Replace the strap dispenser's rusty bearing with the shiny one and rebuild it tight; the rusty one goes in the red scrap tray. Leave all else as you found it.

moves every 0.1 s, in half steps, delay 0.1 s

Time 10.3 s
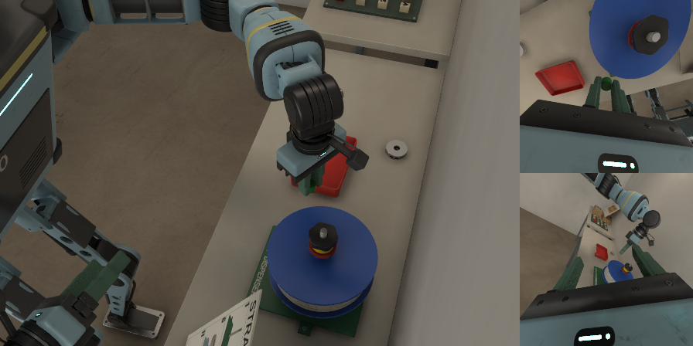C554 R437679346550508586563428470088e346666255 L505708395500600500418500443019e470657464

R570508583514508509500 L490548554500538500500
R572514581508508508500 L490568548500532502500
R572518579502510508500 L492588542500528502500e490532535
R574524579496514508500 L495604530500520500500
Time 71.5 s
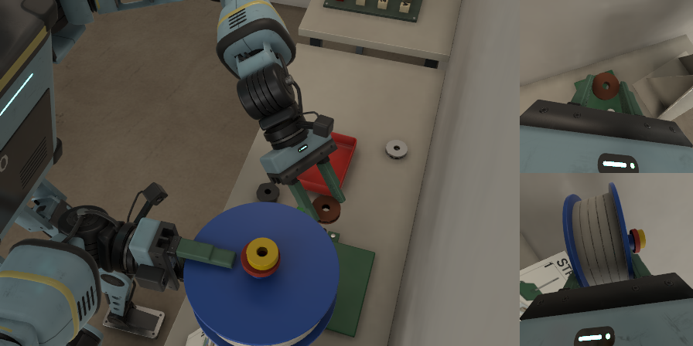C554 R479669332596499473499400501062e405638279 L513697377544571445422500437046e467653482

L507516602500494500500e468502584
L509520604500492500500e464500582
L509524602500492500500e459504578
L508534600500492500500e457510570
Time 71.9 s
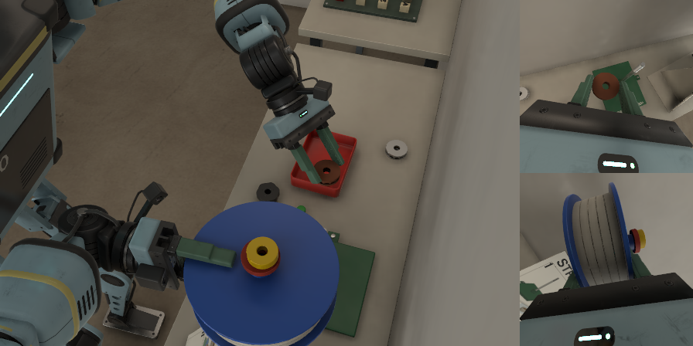C554 R479669332596499473499400501062e405638279 L514701397547571447425500434046e461653496

L508544596500492500500
L506554588500492500500
L506564584500492500500
L505572576500494500500
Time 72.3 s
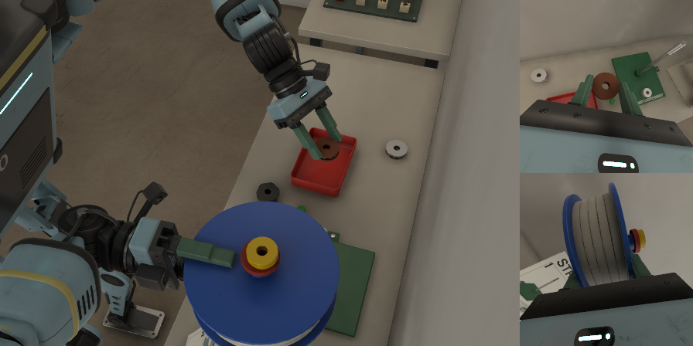C554 R479669332596499473499400501062e405638279 L516711417550571450429500429046e452656509

L505578568500494500500
L505580562500494500500
L504576552500494498500
L502560540
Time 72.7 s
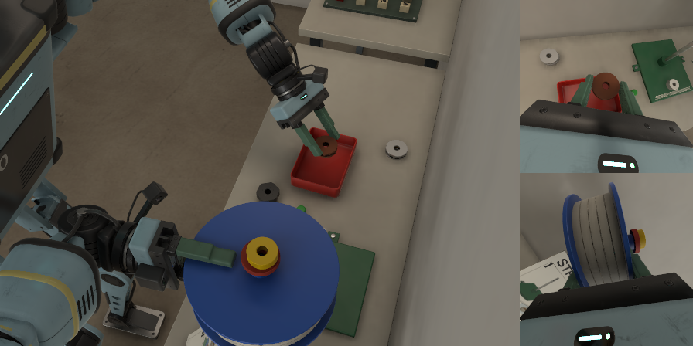C554 R479668332596499473499400501062e405638279 L518728431552571452432500427046e446662515

L501538526500496500500e498506502
L501516512
hold
hold
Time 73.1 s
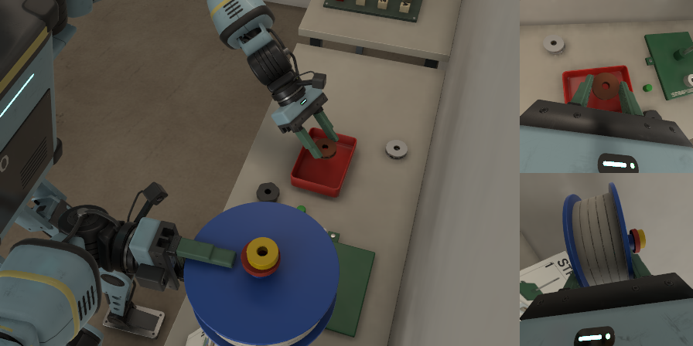C554 R479668332596499473499400501062e405638279 L518736436553571453434500425046e445664516

hold
hold
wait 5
L504510500
L510524500
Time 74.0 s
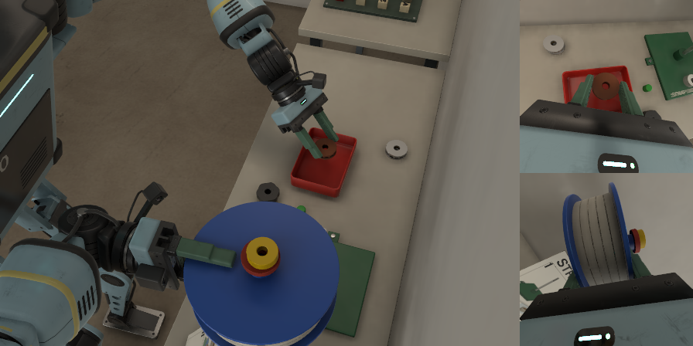C554 R479668332596499473499400501062e405638279 L518736435553571453434500425046e445664516

L510546500
L508558500
L502552502
L500532502
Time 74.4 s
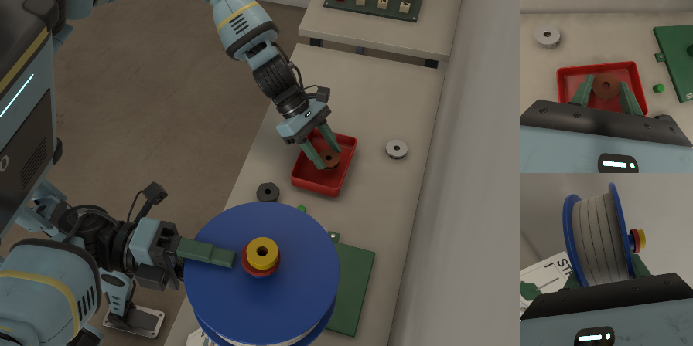C554 R479669332596499473500400501062e405638279 L520748435553571453434500425046e448670512

L498522502
L498516500
hold
hold
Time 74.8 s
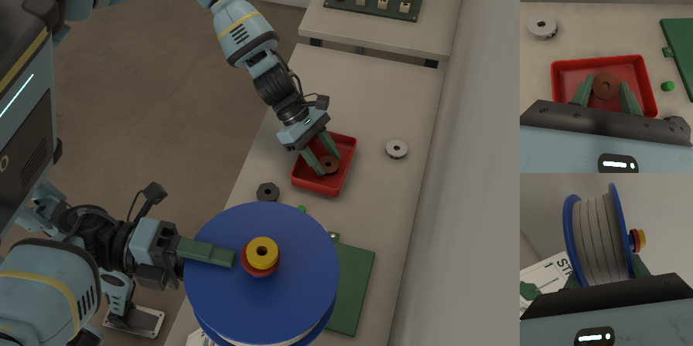C554 R479668332596499473499400501062e405638279 L520751435553571453434500425046e448672511

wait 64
L500502500
hold
R500494500
hold
hold
hold
hold
hold
hold
hold
hold
hold
hold
hold
hold
hold
hold
hold
hold
hold
hold
hold
hold
hold
hold
hold
hold
hold
hold
hold
hold
hold
hold
hold
hold
hold
hold
hold
hold
hold
hold
hold
hold
hold
hold
L500500500500500500510
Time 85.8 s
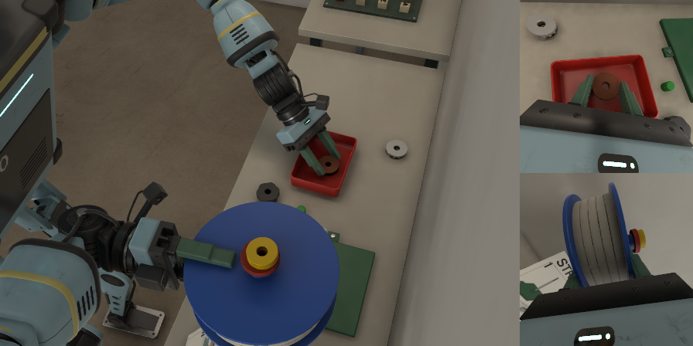C554 R479668332596499473499400501062e405638279 L520751435553571453434500425046e448672511

L500500500500500500509
hold
hold
L500496500
L498482500
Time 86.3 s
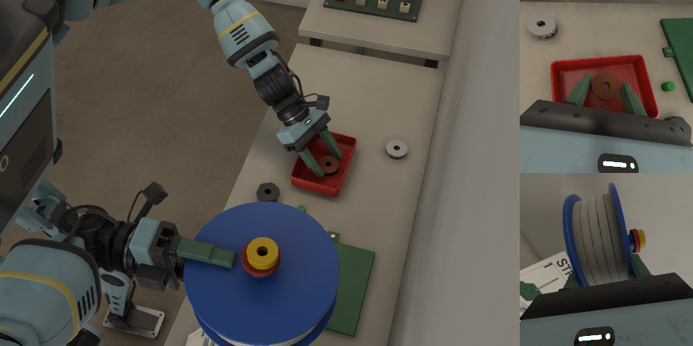C554 R479668332596499473499400501062e405638279 L520751435553571453434500425055e448672511

L498464502
L500444502
L504432500500496500511
L510448502500488500500
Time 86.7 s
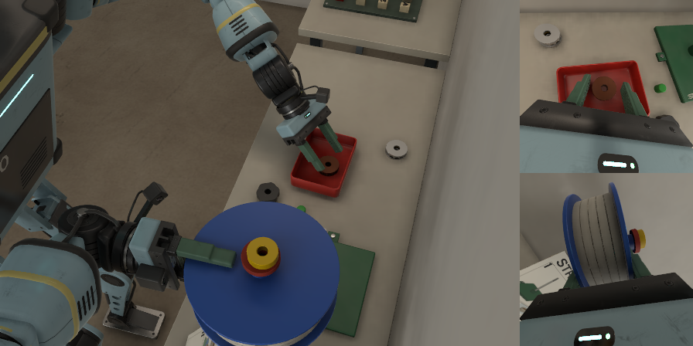C554 R479668332596499473499400501062e405638279 L520744435553571453434500425055e447668513

L518470503500480500500
L526490505500472500500e509508488
L530498505500466500500e515512479
L532500507500462500500
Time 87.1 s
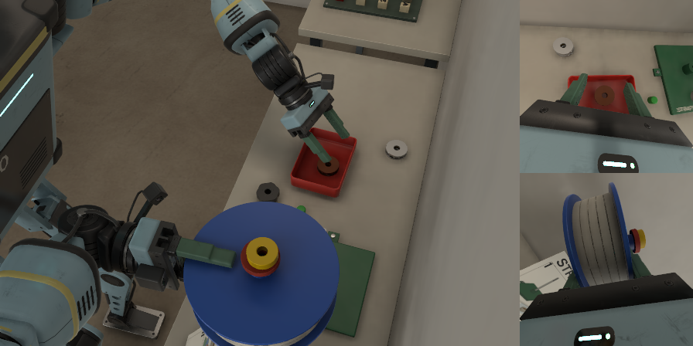C554 R479668332596499473499400501062e405638279 L525736436560571463448500415066e448668512

L532502509502462500500
L532502509502462498500
L532500507500462498500
L530500507500462500500
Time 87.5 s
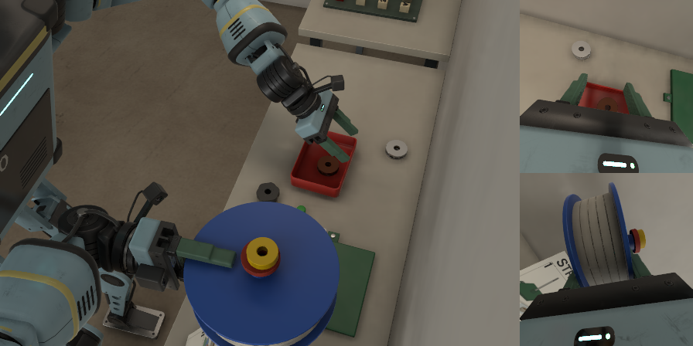C554 R479668332596499473499400501062e405638279 L532737438568571482474500403066e452672506

L530500507500460500500
L528502507500462500500
L528502509502462500500e524510455
L528500509502462500500e526508451
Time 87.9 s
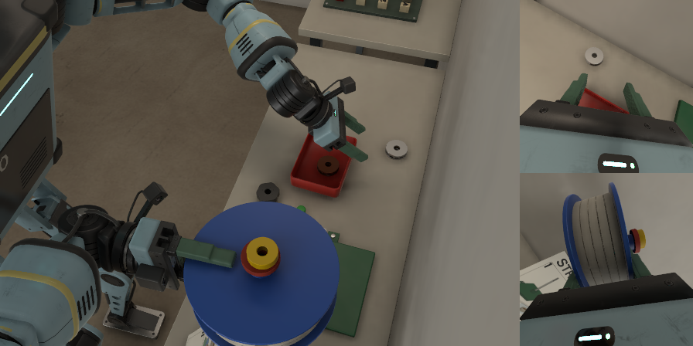C554 R479668332596499473499400501062e405638279 L538737439570571499500500400066e456675499

L528500507500462498500e524510447
L528500507500462498500
L528500507500462500500
L526502507500462500500
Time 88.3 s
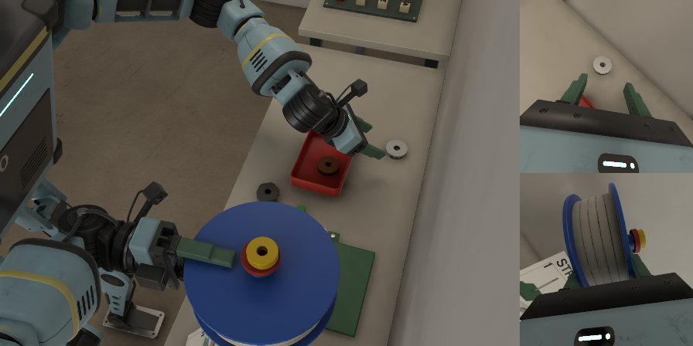C554 R479668332596499473499400501062e405638279 L545737441568571520528500404066e461677488

L526500507502462500500
L524500507502462500500
L524500505500464498500
L520504505500468498500
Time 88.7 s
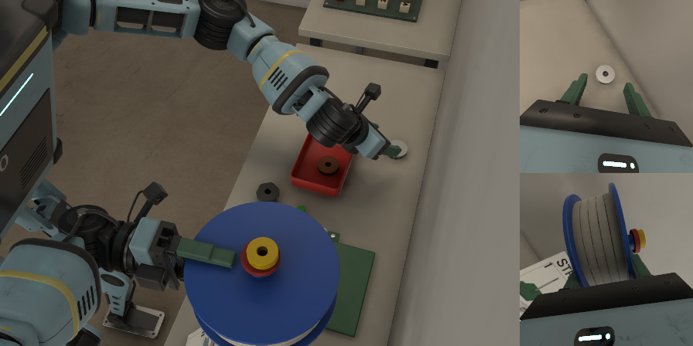C554 R479668332596499473499400501062e405638279 L551738442559571539555500416066e464679473

L516510505500476500500
L510520502500486500500
L504526502500494500500
L498518502
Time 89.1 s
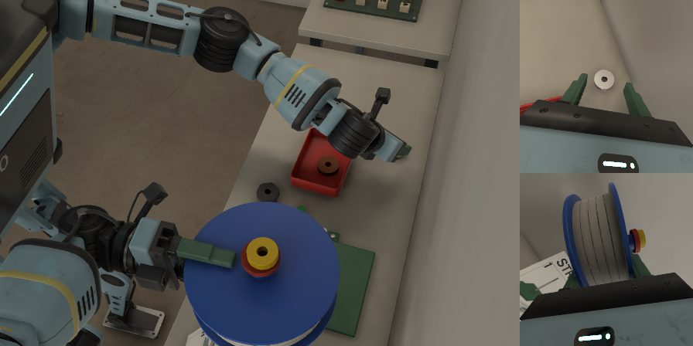C554 R479668332596499473499400501062e405638279 L554740443551571549569500428066e466681460

L498506500
hold
hold
hold
hold
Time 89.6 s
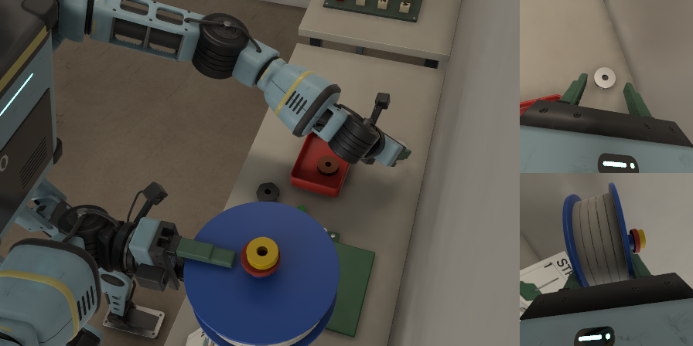C554 R479668332596499473499400501062e405638279 L554743443551571549570500428066e465682458

L506512508500498500500
L513524513
L515532515
L517530515
